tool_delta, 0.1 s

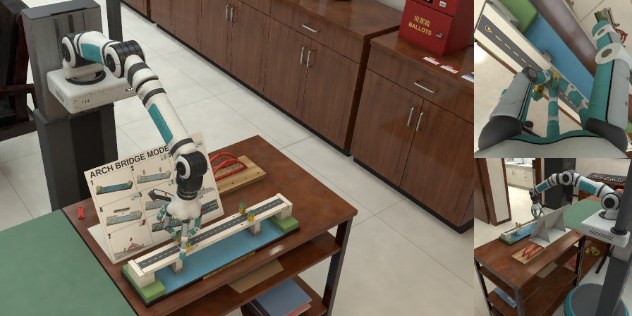R -114 1189 1252, -14 99 -6, 88 15 46, 13, tips 0 -13 146, 89 -29 144, 8 12 146, -9 13 146, -90 -29 145. Base. Camera 1310, 3 58 81, 100 -5 0

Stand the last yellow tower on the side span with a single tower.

R500501503500500500487t500510495i500500500m495491495r505492495l500500500 B500500500
